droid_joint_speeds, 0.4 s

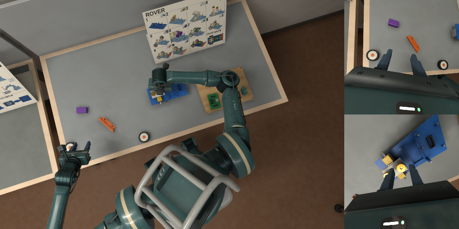R joints 73 31 -74 96 -103 99 97, 469 -118 896, -1 0 -100, -56 -83 1, 39. L joints 54 100 -57 133 -97 46 14, 402 332 973, 56 -25 -79, -41 -91 0, 50. Torso joints 365. Base. Camera 167 -7 2008, 15 -9 -99, -49 -87 0

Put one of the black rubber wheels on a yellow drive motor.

[-0.11, 0.10, 0.04, 0.56, 0.03, -0.17, -0.27, 0.23, 0.00, 0.00, 0.00, 0.00, 0.00, 0.00, 0.00, 0.54, 0.000, 0.000, 0.000, 0.000]
